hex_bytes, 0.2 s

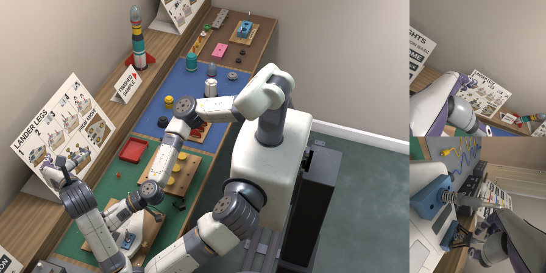R -347 1404 927, -81 53 26, -35 -8 -93, 16, tips 15 26 124, 15 69 126, 6 44 74, -10 40 66, -22 39 60. L -369 1005 882, 13 26 96, 96 -26 -6, 96, tips 15 12 123, 21 -106 124, 4 -106 125, -13 -107 122, -28 -104 102. Camera 2364, 1 72 69, 100 -1 0

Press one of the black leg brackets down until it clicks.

800800800800800800E8C8008008008007EA801800800800800800800800800800800800800800800800000800800800800800800800800800800800800800800800
